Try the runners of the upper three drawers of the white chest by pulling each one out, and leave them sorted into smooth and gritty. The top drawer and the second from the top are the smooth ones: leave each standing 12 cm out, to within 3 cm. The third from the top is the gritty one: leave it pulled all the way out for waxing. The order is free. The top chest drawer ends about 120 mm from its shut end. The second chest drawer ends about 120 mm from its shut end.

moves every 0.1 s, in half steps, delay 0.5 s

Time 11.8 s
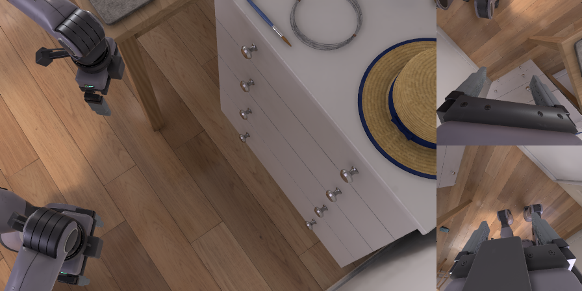C571 R434749281501600499482499402094e404708218 L438748362500600501518499598094e380698405

hold
L500502503500504497500
L504504508501508496500
L508508513501514491500
L511510518501522486500
L514512522501528481500
L514514522502530480500
L512512521502530480500
L511512518502530480500
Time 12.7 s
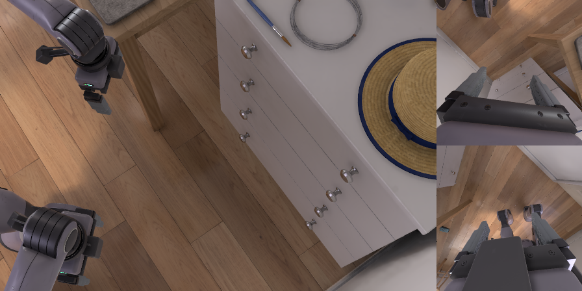C571 R434749281501600499482499402094e404708218 L439749364503600501522498598094e380699406

L512512514502532480500
L510512510504532481500
L507514507504532481500
L506514505502532480500
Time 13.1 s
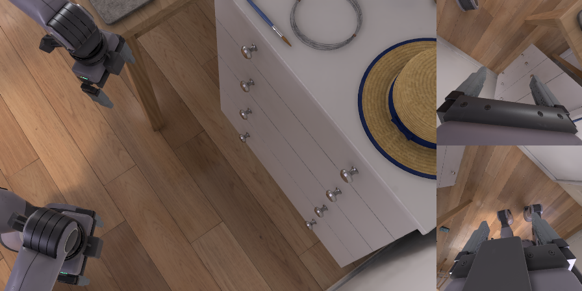C571 R434749281501600499482500402094e404708218 L442751368517599500542493591094e376707411

L506514502502532480500
L505514496504530481500
L503516492504530481500
L501520491501532481500
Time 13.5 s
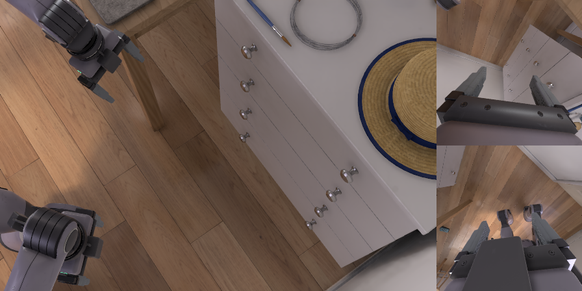C571 R434749281501600499482500402094e404708218 L444753371532595496561483578094e373722416

L503522490501532481500
L502524487502532480500
L505528489504530478500
L511534491505530476500
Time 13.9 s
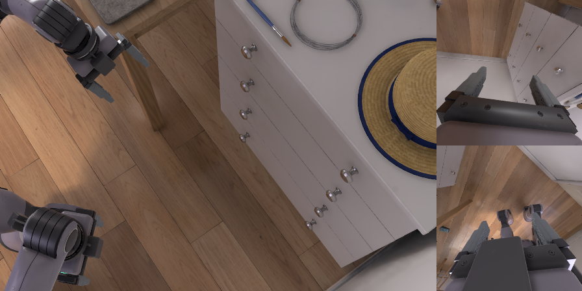C571 R434749281501600499482500402094e404708218 L445756370544589489574471561094e373742417

L518544496509528477500
L528554503514526478500
L539564511520522480500
L546570518526516482500
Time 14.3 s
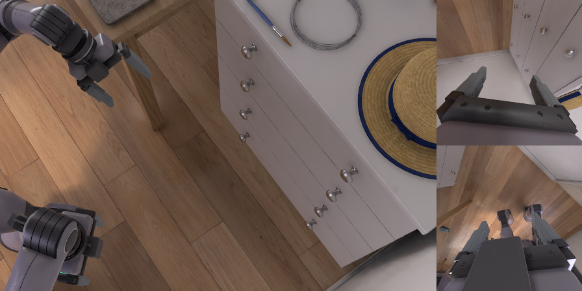C571 R434749281501600499482499402094e404708218 L446762368555581477581456539094e370764411

L547570524532514483500
L547570527535512489500
L547566527536510491500
L546564526536508494500
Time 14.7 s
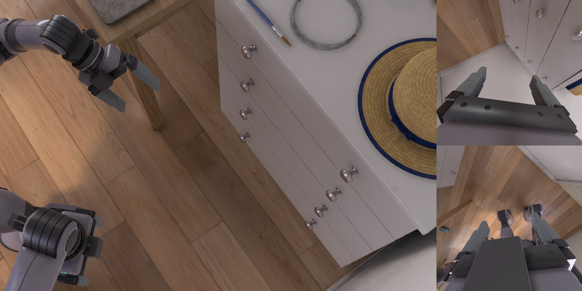C571 R434749281501600499482499402094e404708218 L451771368562574473579442520094e365774407

L541558525537508497500
L537552524537510500500
L535546520539510501500
L535544520539508501500
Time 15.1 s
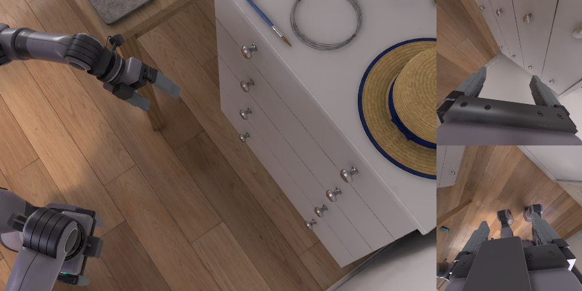C571 R434749281501600499482499402094e404708218 L461786373567572483573432497094e362776405

L531540518536508501500
L529538514535510503500
L528534513535512506500
L526530512535510506500
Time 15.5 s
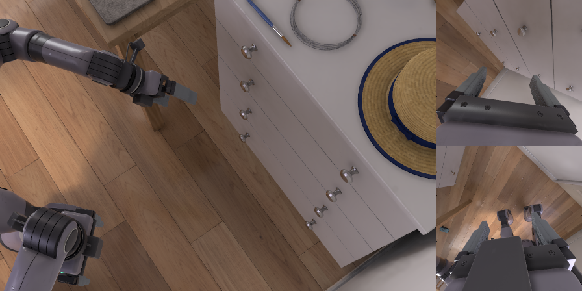C571 R434749281501600499482499402094e404708218 L470799378568573499570434473094e367774407

L526526512535510506500
L526524509534512507500
L525520506534512507500
L525518503536512509500
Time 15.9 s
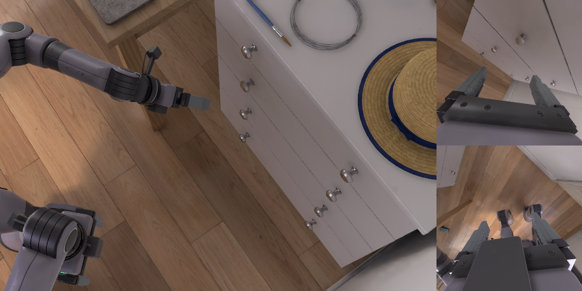C571 R434749281501600499482499402094e404708218 L477808382567573514569446451094e374774405

L523516502536512509500
L523514502534512507500
L520510502530510507500
L516508502524508505500
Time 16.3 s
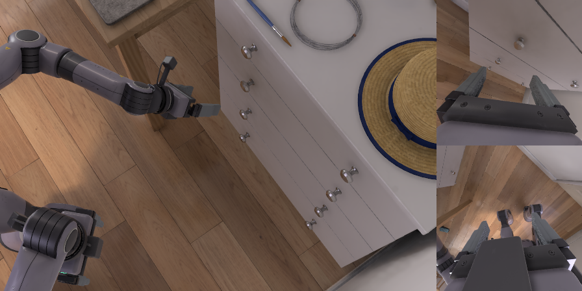C571 R434749281501600499482499402094e404708218 L483814384565570528566466433094e381776400

L512506501516506505500
L508504499510504503500
L504502501504502501500
hold
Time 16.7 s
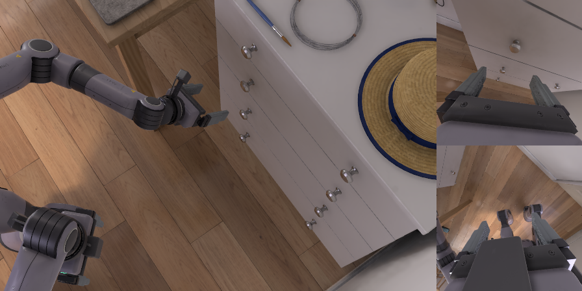C571 R434749281501600499482499402094e404708218 L488817385564565541561489421094e388778395

hold
hold
R500504500 L498504499e497510498
R500512500e500512500 L500512500e498518496
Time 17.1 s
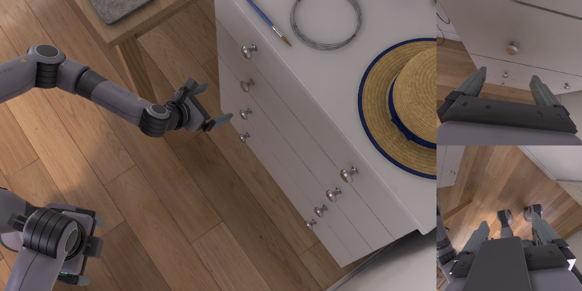C571 R434749281501600499482499402094e404708218 L490818385564562546558500418094e391779392

R500524500e500524500 L500524500e500526497
R500536500e500534500 L500536500e500536500
R500546500e500544500 L500546500e500544500
R500554500e501550498 L500554500e500548497
R500552500e501548498 L500552500e500546497
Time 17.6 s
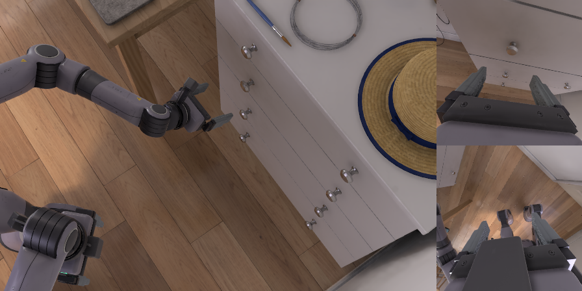C571 R434750281501600499482499402094e404710218 L490819385564562545558500418094e391780392

R500544500e500544500 L500546500e500542500
R500540500e500542500 L500540500e500542500
R500540500e500542500 L500540500e500542500
R500540500e500540500 L500542500e500542500
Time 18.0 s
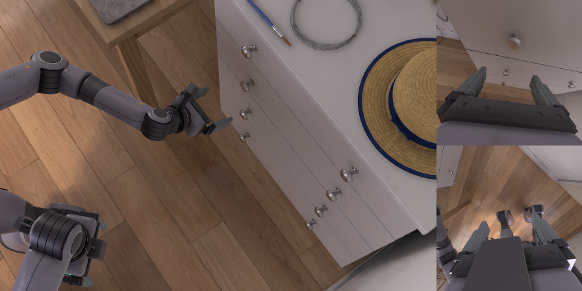C571 R434757281501600499482499402094e404716218 L490826385564562545558500418094e391787392

R500540500e500540500 L500542500e500540500
R500540500e500540500 L500540500e500540500
R500540500e500540500 L500538500e500540500
R500538500e500540500 L500538500e499540502
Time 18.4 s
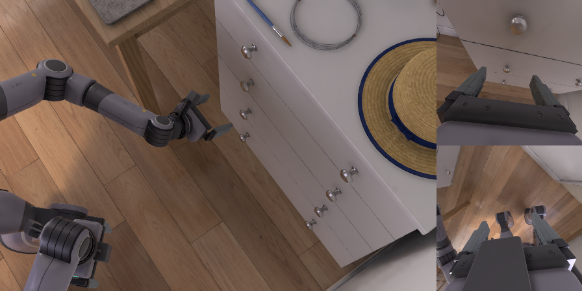C571 R434769281501600499482499402094e404728217 L491838385564562545558500418094e391799391

R500540500e500540500 L500540500e500540500
R500540500e500540500 L500540500e500540500
R500540500e500540500 L500538500e500540500
R500536500e499538502 L500536500e500538503
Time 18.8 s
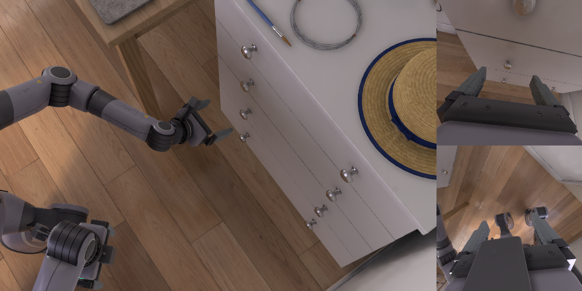C571 R434777281501600499482499402094e404735217 L491846385564562545558500418094e391806391

R500526500e498534503 L500528500e500536503
R500514500 L500514500e500522503
hold
hold
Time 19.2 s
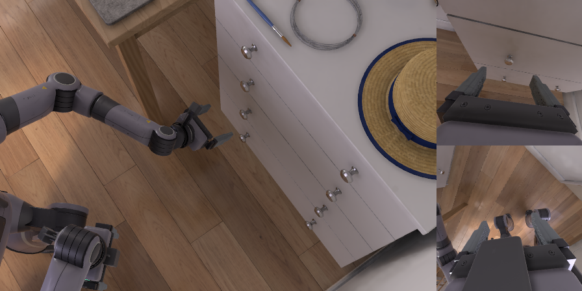C571 R434785281501600499482499402094e404744217 L491855385564562545558500418094e391814391

hold
hold
hold
L510508507500500500494
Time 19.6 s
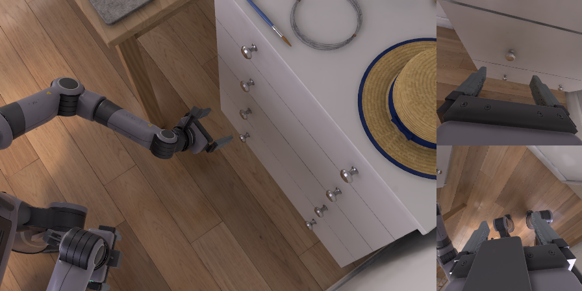C571 R434791281501600499482499402094e404751218 L490861385564562545558500418094e391822392

L524518518500500500480
L540528529
L551534535500502500471
L551536535
L547534531
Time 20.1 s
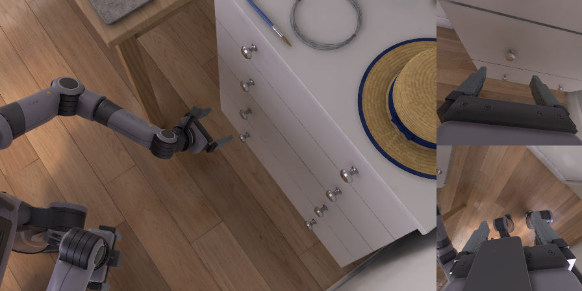C571 R434791281501600499482499402094e404751218 L491861385564562545558500418094e391822391

L540532527
L535530523
L527526517
L521520512
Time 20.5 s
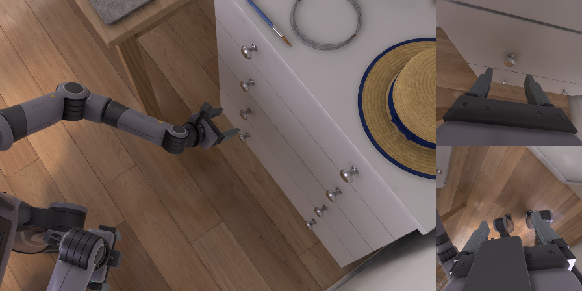C571 R434791281501600499482499402094e404751218 L499866391565562545557500418065e396822388

L511510508
hold
hold
L500502500502500501460
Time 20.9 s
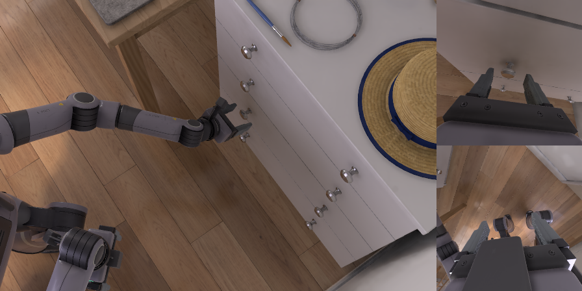C571 R434791281501600499482499402094e404751218 L509874398565562545557500418065e405821378

L499502502502500501460
L500500500500500500460
hold
L501500498498500499461
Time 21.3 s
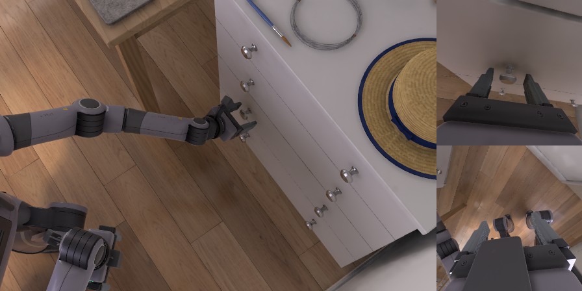C571 R434791281501600499482499402094e404751218 L511876399565561545557500418065e407820376

hold
hold
hold
hold
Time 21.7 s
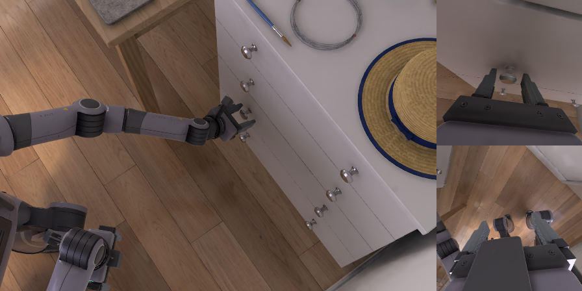C571 R434791281501600499482499402094e404751218 L511876399564561545557501418039e407820376

hold
L494500488
L484500481
L470500470
L455500463
L444498454
L441498452
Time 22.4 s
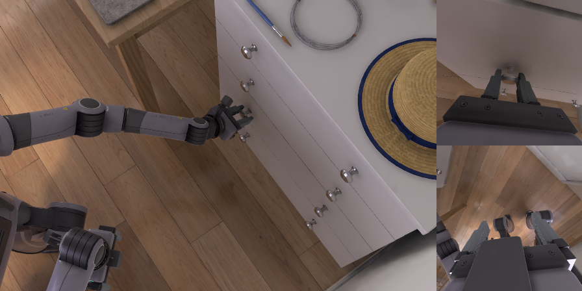C571 R434791281501600499482499402094e404751218 L510876400564562546557501418034e407820376

L436498451
L433498449499500502500
L432498448498500503500
L432498448496500505500
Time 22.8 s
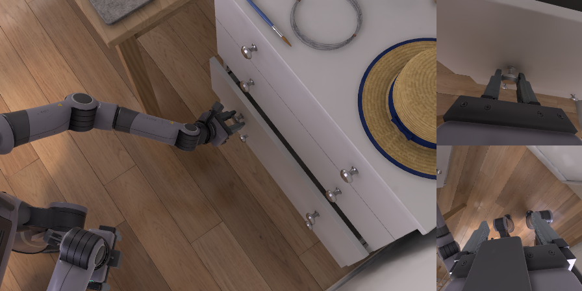C571 R434791281500600499482499402094e404751218 L503876394565561546557501418034e400823381

L430500447494500508500
L428500446493500513500
L427500444491500516500
L427500444491498516500
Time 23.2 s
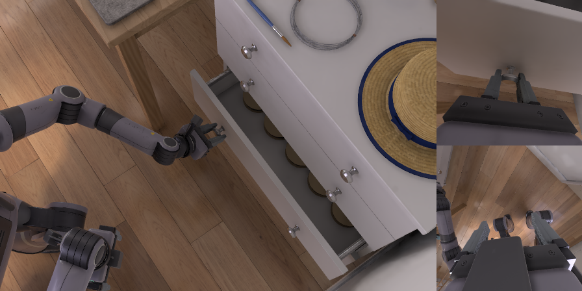C571 R434791281500600499482499402094e404751218 L488876384565562545557500418034e390826388

L427500444493498517500e478512496
L425500443493498517500e480514493
L425500443493500517500e483514493
L425500443495500514500
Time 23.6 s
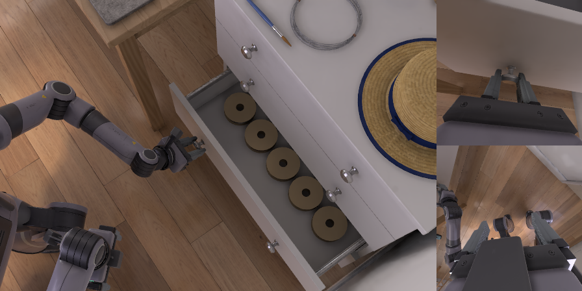C571 R434791281500600499482499402094e404751218 L473876373561567541556499417034e383827392

L428500446496498509500
L432500448497498508500
L443500456
L453500463
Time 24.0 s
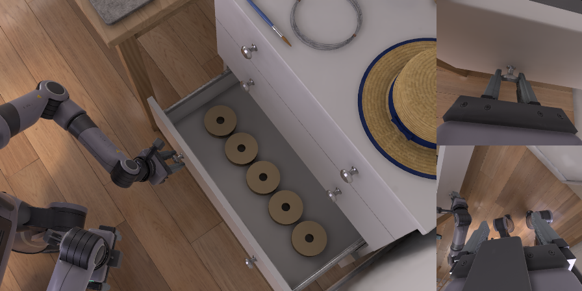C571 R434791281500600499482499402094e404751218 L455876361553577536556499417034e376829393

L466500473
L475500480
L485500487
hold
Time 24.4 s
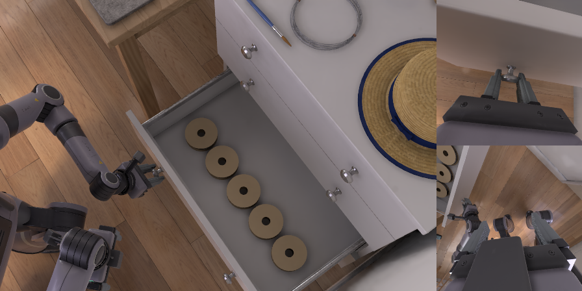C571 R434791281501600499482499402094e404751218 L442877352551579534557499418034e372832391

hold
hold
L497500493e511498498
L497500493500500503500e529484508
